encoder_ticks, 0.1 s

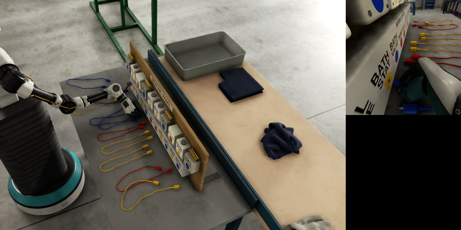R joints 37 11 52 -42 -71 132, 608 -476 16, 58 -27 -77, -42 -91 0, 3, tips 15 33 124, 16 57 125, 6 44 70, -10 40 62, -20 39 56. Torso joints 369. Base. Camera -228 -1654 1506, 48 50 -72, 75 -66 4
2466,2171,2637,1570,1243,3551,3,15,33,124,16,57,125,6,44,70,-10,40,62,-20,39,56,369,0,0,2048

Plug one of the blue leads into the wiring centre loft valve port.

2466,2171,2636,1570,1243,3551,0,17,54,116,20,36,116,6,44,67,-10,40,59,-20,39,54,369,0,0,2048
